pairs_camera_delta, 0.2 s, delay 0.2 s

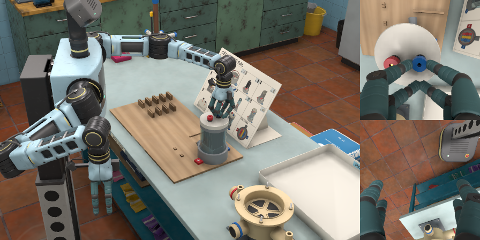R -224 219 1395, 0 84 54, -10 -53 84, 112, tips 19 -66 131, 19 66 131, -19 66 131, -19 -66 131. L 170 -25 1950, -1 84 54, 83 -29 47, 17, tips 19 16 130, 19 -18 131, -19 -5 127, -19 5 126. Base. Camera 1248, 0 -85 -53

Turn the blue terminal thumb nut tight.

R: rotation rx=-0.1 ry=+0.0 rz=-0.1 thumb thumb_x=+0 thumb_y=+0 thumb_z=+0 index index_x=+0 index_y=+0 index_z=+0 middle middle_x=+0 middle_y=+0 middle_z=+0 ring ring_x=+0 ring_y=+0 ring_z=+0 | L: position x=-7 y=+1 z=-2 rotation rx=-0.2 ry=+18.8 rz=+12.0 grip=-15 thumb thumb_x=+0 thumb_y=-19 thumb_z=-9 index index_x=+0 index_y=+31 index_z=-16 middle middle_x=+0 middle_y=+14 middle_z=-8 ring ring_x=+0 ring_y=-14 ring_z=-8 | base forward=+0 left=+0 turn_left=+0.0
